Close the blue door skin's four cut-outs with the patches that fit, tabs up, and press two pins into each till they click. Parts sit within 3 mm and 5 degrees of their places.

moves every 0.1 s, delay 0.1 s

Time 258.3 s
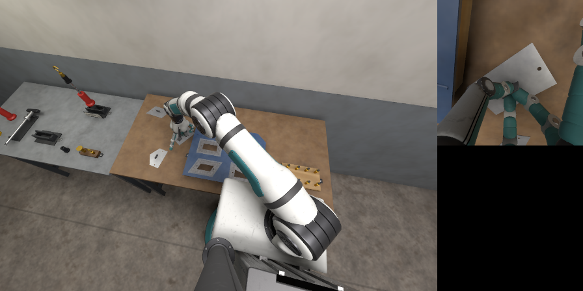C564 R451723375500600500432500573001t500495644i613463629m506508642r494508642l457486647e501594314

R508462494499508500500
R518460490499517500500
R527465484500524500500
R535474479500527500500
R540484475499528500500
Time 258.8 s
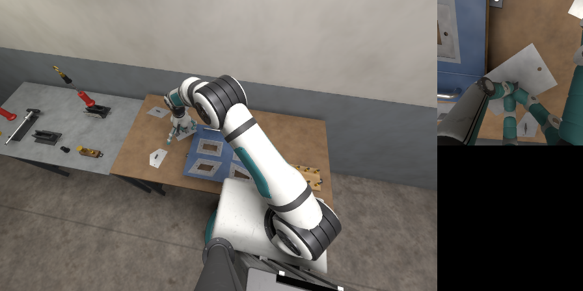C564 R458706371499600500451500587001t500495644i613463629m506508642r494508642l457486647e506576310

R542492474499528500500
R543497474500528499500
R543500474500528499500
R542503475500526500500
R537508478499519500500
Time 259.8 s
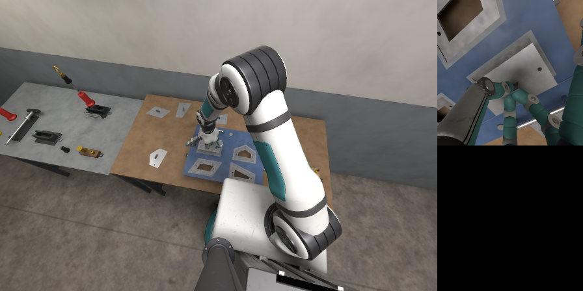C564 R492709351500600499520501598001t500495644i613463629m506508642r494508642l457486647e519558307

hold
R501499499
hold
hold
R500502499
R501506499
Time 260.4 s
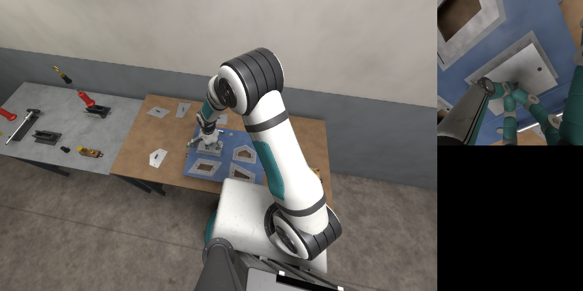C564 R492711351500600499520501598001t500495644i613463629m506508642r494508642l457486647e518560307

R501508499
R501508499501501501500
R500507498
R501505498500500500500
R500503499
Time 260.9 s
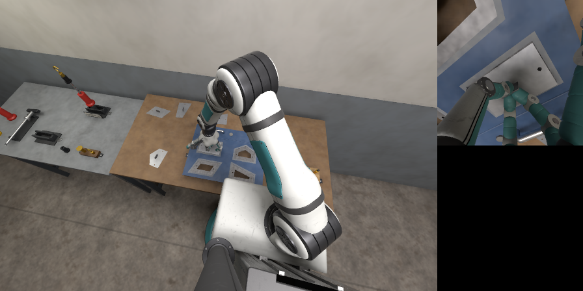C564 R492715351500600500520500598001t500495644i613463629m506508642r494508642l457486647e517562309

R501502498
R501501497
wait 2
R501501498t500506496m496496497r504496497
R501502498t500502499m499499499r501499499
Rt500499500m500501500r500501500
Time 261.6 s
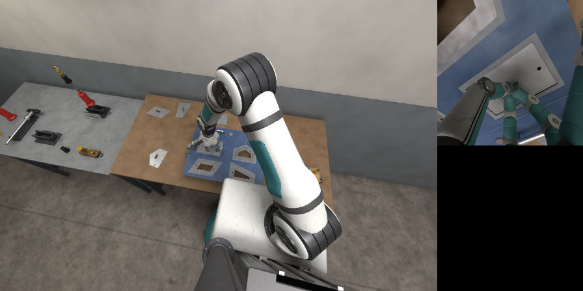C564 R491716351500600500520500598001t500495644i613463629m506508642r494508642l457486647e517563310

R501500499
R501491499t500499500m501500500r499500500
R499481498t500499500m501500500r499500500
R490472497500497500500t500493500m503504501r497504501l479493503
R479470495500494500500t500486501m506509502r494509502l462488501
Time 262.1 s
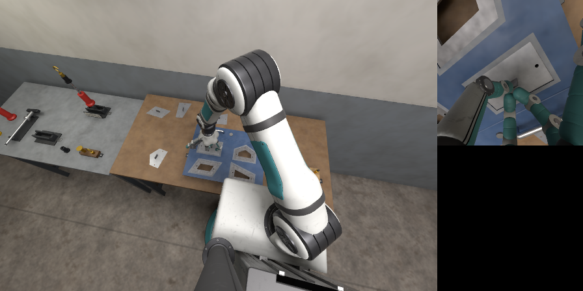C564 R491712350500600500520500598006t500493644i613463629m508510643r492510643l456486647e518561308

R465476494500486500500t500487502m506509503r494509503l450484493
R454485493500478500500m504506503r496506503l457486486
R450493492500473500500m501502502r499502502l475492488
R449497491500471500500l484495490
R449498491500470501500m499499500r501499500l488496491
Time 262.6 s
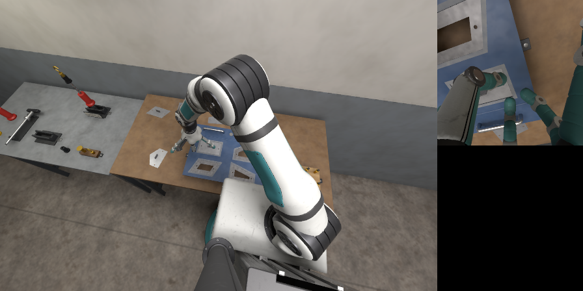C564 R469703348500600500484500599029t500479646i613463629m514519646r486519646l399467638e511558301

R449498491500470501500r501499500
R450498491500470501500l494498495
R450499491500470501500
R449500491500471501500
R449501491501471500500
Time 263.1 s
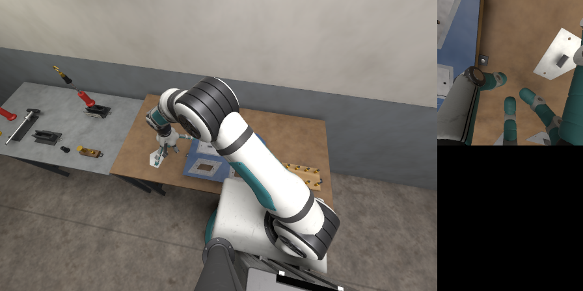C564 R441703344500600500434500575028t500479646i613463629m513518646r487518646l387463629e498567297

R450506492501472500500
R453512492500475501500
R464521493500483501500
R476528495500491501500
R489526498500496501500
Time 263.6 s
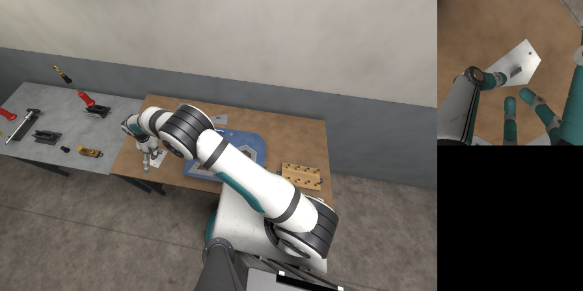C564 R418710340500600500409500541028t500479646i613463629m513518646r487518646l387463629e487584294

R497519499
R501510499
R502505499
hold
hold
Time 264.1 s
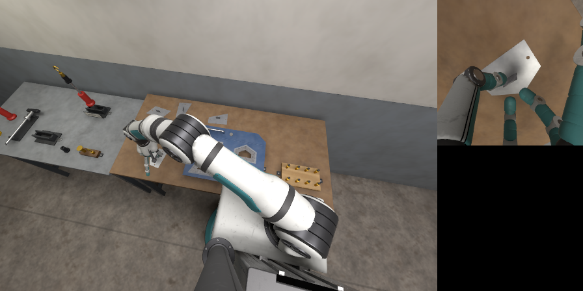C564 R416718340500600500408500539028t500479646i613463629m513518646r487518646l387463629e484592295

hold
R501503499t500503500m498498500r502498500
R501508499t500504500m497497500r503496500
R501512499t500504500m497496500
R501512499t500504500m497496500r503496500
R501509499t500504500m497496500r503496500
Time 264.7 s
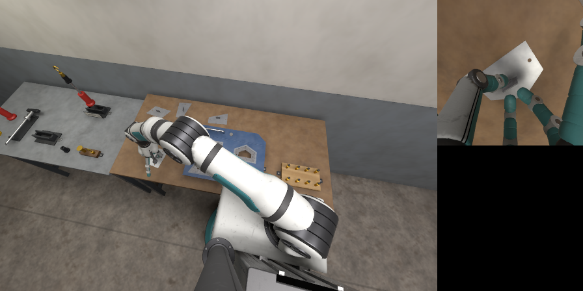C564 R416722340500600500408500539020t500483646i613463629m510515647r490514647l387463629e483595295

R501505499t500504500m497496500r503496500
R501502499t500504500m497496500r503496500
Rt500504500m497496500r503496500
Rt500504500m497495500r503495500
Rt500505500m497495499r504495499
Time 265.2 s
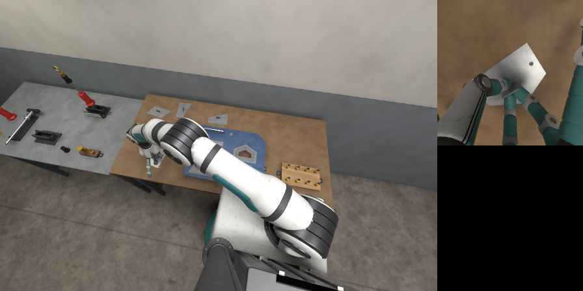C564 R416724340500600500408500539007t500489646i613463629m507510647r493509647l387463629e483598296

Rt500505500m495494501r505494501
Rt500503500m495495501
Rt500504497i499500501m495496496r505495496l501500501
Rt500509494i496501503m493492491r507492491l504501503
Rt500513491i494502505m491490489r509489489l507502506
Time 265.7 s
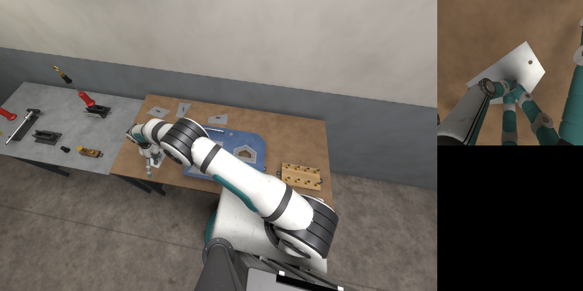C564 R416724340500600500408500539001t500492647i612463629m506506649r494506649l388463630e483597296

Rt500512492i494502505r509490490
R501493499t500512493i494502505m490489491r510489491l506502505
R501484499i494502505l506502505
R505473499i494502504l506502505
R512463499500502500500i494502504l506502504
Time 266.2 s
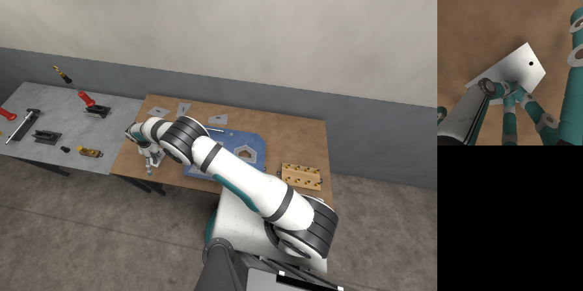C564 R416720340499600500408500539000t500494646i603466637m506506647r494506648l397466637e483595295

R524461500500506500500i494502504l503501502
R538467500500510500500i494502504
R548478500500514499500i494502504l503501502
R552488500500517499500i493502504
R553496500500518499500
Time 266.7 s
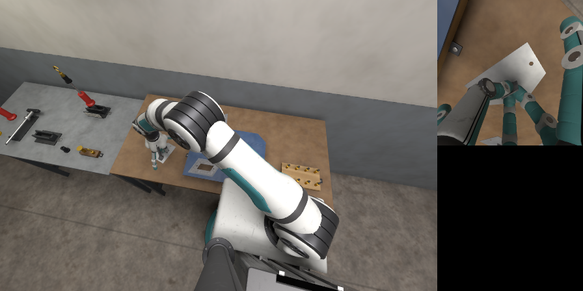C564 R433705340499600500416499554000t500494646i594469642m506507647r494506648l402468641e492574295

R552498500500519500500
R552499500499519500500i497501501
R553499500499519500500
R553499500500519499500
R552499500500518499500
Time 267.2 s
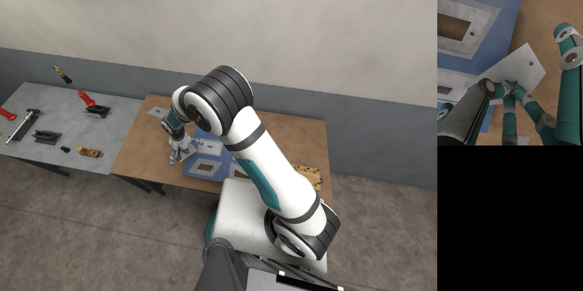C564 R461705340499600500440500580000t500494646i589471645m506507647r494506648l404469642e504561297

R552499500500518499500
R552499500500519500500
R552499500500519500500
R553499500500519499500
R552499500500519499500
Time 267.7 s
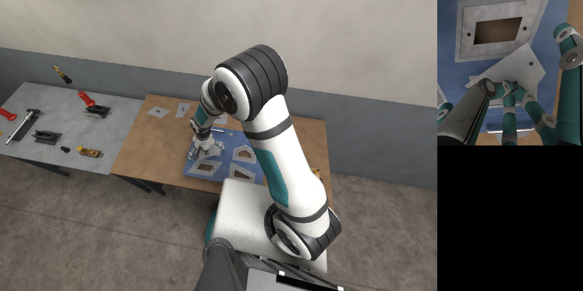C564 R489705340499600500471500596000t500494646i588471645m506507647r494506648l404469642e516553300

R552499499500518500500
R552499499500518500500
R553499500500519499500
R553499500500518499500
R555500499500515500500
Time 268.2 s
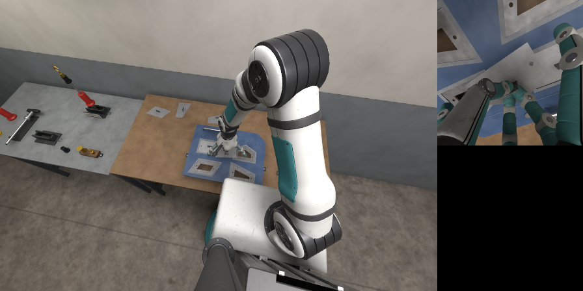C564 R516705341499600500506500600000t500494646i588471645m506507647r494506648l404469642e531549303

R553501499500511500500
R549502500500506499500
R536506500500503499500
R518512499
R505513499
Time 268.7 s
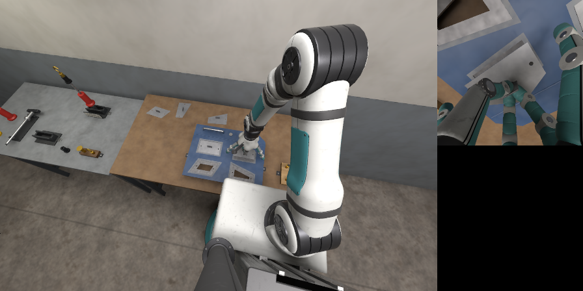C564 R539707340499600500521501598000t500494646i588471645m506507647r494506648l404469642e545548306

R501508499
R500503500
hold
hold
hold
R501502499501499500500
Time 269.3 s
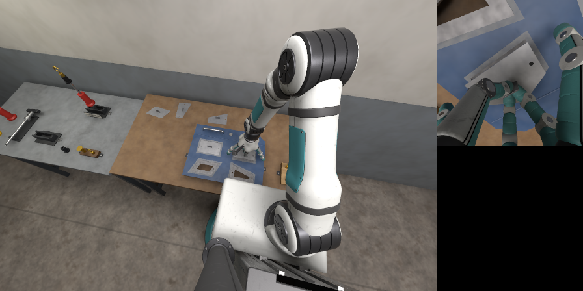C564 R540711340500600500520500598000t500494646i588471645m506507647r494506648l404469642e545551309

R501506500
R501508500500499500500m489489491r510489492
R501508500
R501508499
R501506499
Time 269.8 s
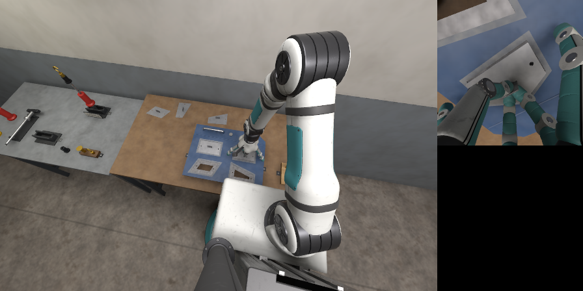C564 R540715341500600500519500598000t500494646i588471645m506507648r494506648l404469642e545554312

R501504499
R501502500
hold
hold
Rt500506497m494494496r505495496
Rt500501500m500500501r501500500
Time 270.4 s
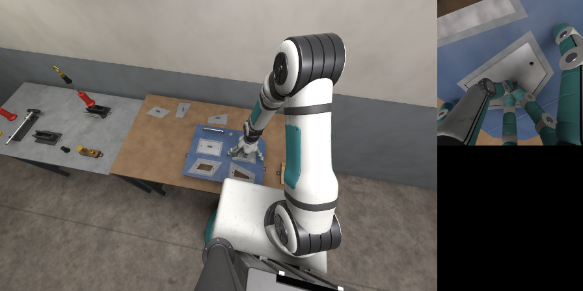C564 R540716341500600500519500598001t500493647i588471645m506507648r494507648l404469642e545556314

Rt500499500m500501500r500501500
R500498499m500501499
R500489499t500500499m500501499r500501499
R500479501t500499499m500501499r499501499
R498470510t500495499i502500499m502504499r497504499l499500499
R495467521500501500500t500491500i512496494m504506499r496507499l491497494
R491474536500502500500t500489501i513496492m505508500r495509500l487496491
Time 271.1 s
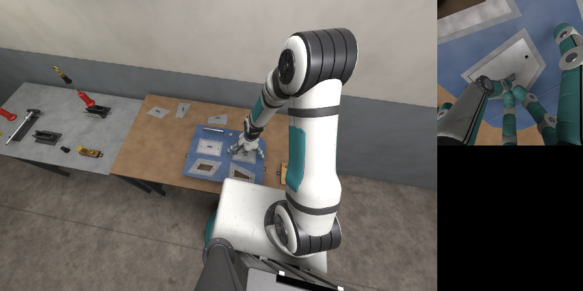C564 R540709343500600500519500598006t500490646i589471645m508509647r492509647l404469642e545550309

R488484547500504500500t500491501i515495490m505507500r496507500l487496490
R486492552500504500500i513496491m503505500l492497493
R486496553500504500500t500498500i508498494l496499497
R486498553500504500500i507498495l497499497
R486499553501505500500l497499497
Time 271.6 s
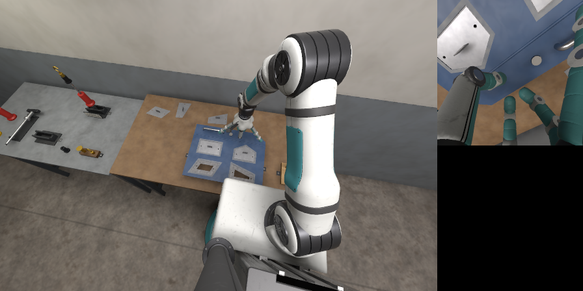C564 R534701368500600500525500597027t500478647i609465633m513517647r487517647l390464632e543554311

R485499553501505500500
R486499553501504501500
R486499554501504501500
R486499553501504500500
R487499549501503500500
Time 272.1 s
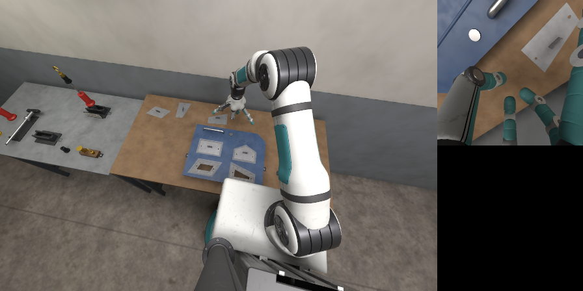C564 R526701397500600500533500594028t500478647i612464630m513518647r487517647l387463629e540569322

R489498543501502500500
R492498531
R495498520
R498498509
hold
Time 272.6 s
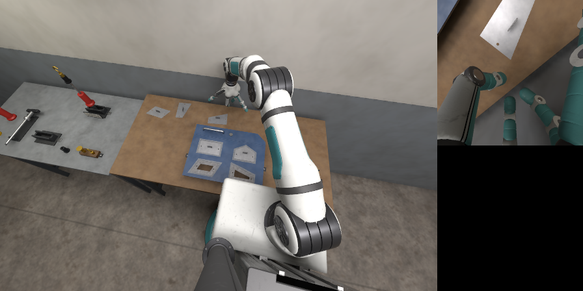C564 R521701417500600500536500593028t500478647i612464630m513518647r487517647l387463629e538587330

hold
hold
B499503500
B498509500
B497515500
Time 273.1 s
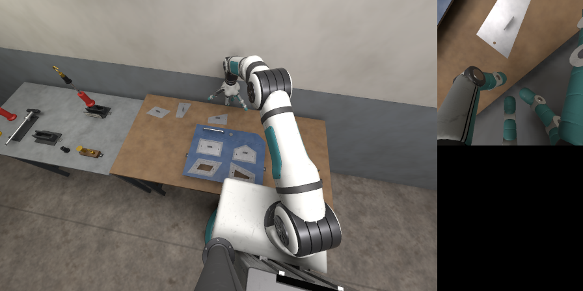C564 R520701418500600500536500593028t500478647i612464630m513518647r487517647l387463629e538588330

B495521500
B494527500
B492533499
B491538499
B490542500
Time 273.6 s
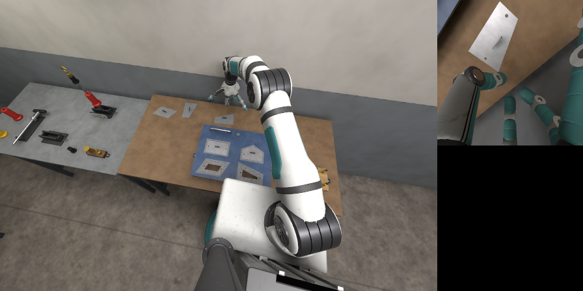C564 R520701418500600500536500593028t500478647i612464630m513518647r487517647l387463629e537588330

B490546500
B489549500
B488552499
B487555500
B487557500
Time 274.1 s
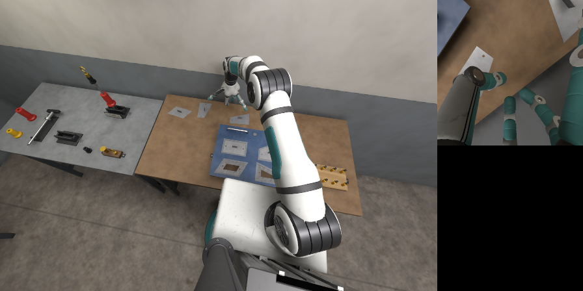C564 R520701418500600500536500593028t500478647i612464630m513518647r487517647l387463629e538588330

B487557500
B487557499
B487557499
B487556499
B488554500
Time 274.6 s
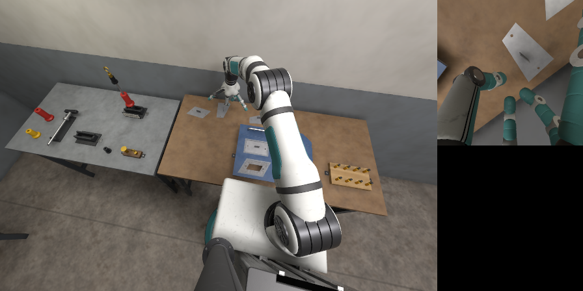C564 R521701418500600500536500593028t500478647i612464630m513518647r487517647l387463629e538588330

B488552500
B489549500
B490545499
B491540499
B492536500
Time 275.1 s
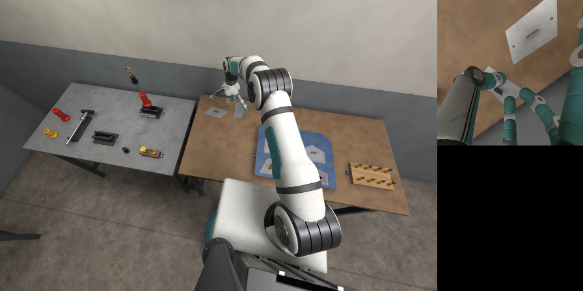C564 R521701418500600500536500593028t500478647i612464630m513518647r487517647l387463629e539588330

B493531500
B494525500
B495519500
B497513500
B498507500
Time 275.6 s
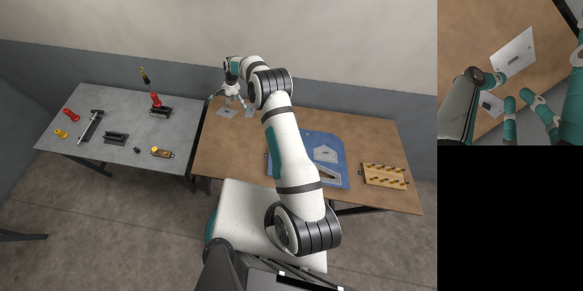C564 R521701418500600500536500593028t500478647i612464630m513518647r487517647l387463629e539588330

hold
hold
hold
hold
hold
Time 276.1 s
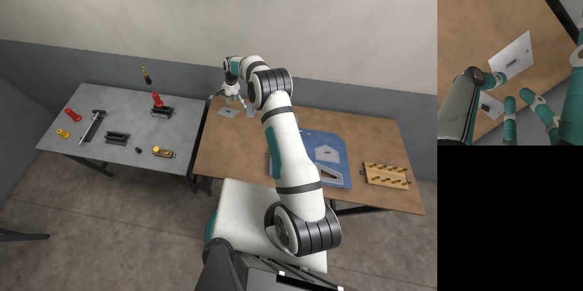C564 R521701418500600500536500593028t500478647i612464630m513518647r487517647l387463629e538588330

R500507499
R501517499
R501529499
R500533500500500500500
R500529499
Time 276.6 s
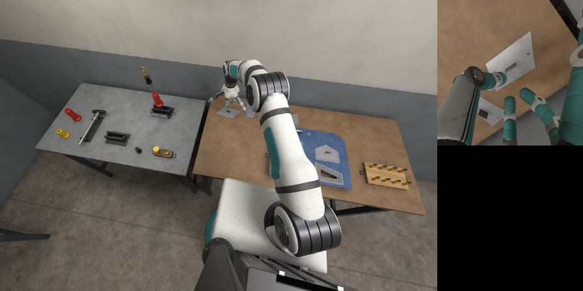C564 R521708418500600500536500593028t500478647i612464630m513518647r487517647l387463629e538593331

R500519499
R501509498
R501504498
R501500499
hold
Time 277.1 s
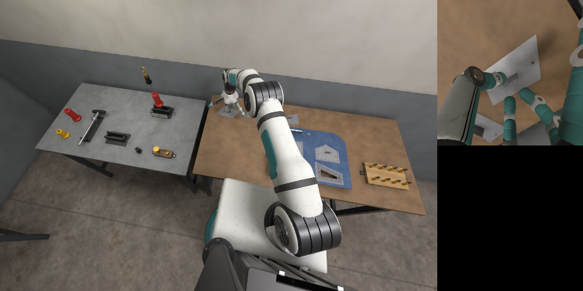C564 R520718418500600500536500593028t500478647i612464630m513518647r487517647l387463629e537601333

hold
R500503499t500502500m499499500r502498500
R500508499t500505500m497496500r504495500
R501512498
R501512498t500505500m497496500r504495499
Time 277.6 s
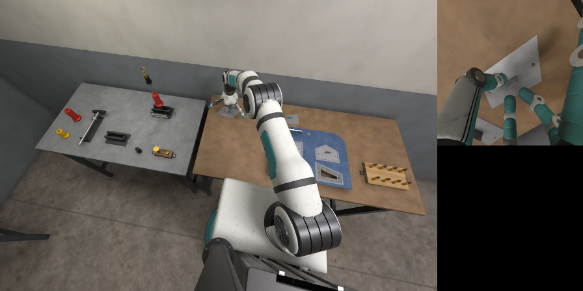C564 R520721418500600500536500593022t500481647i612464630m512516647r489515647l387463629e537603333

R501508499t500505500m497496500r504495499
R500505499t500505500m497496500r504495500
Rt500505500m497496500r503496500
Rt500505500m496495500r503496500
Rt500505500m496495500r504494502
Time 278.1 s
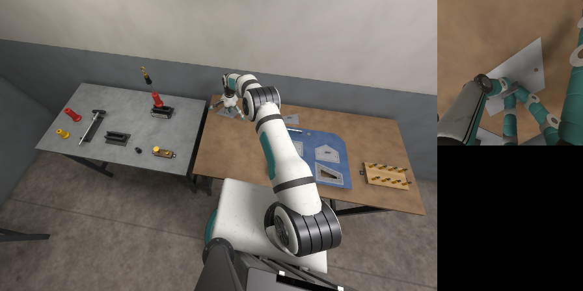C564 R520725418500600500536500593008t500489647i612464630m508511647r494509647l387463629e537607333

R501499498t500505500m496495499r505494501
Rm494493501r504496500
Rt500505496i499500501m495496496r506494494l501501501
Rt500509493i495501504m493492492r508490491l505502505
Rt500513491i494502505m491490488r511487489l506502505
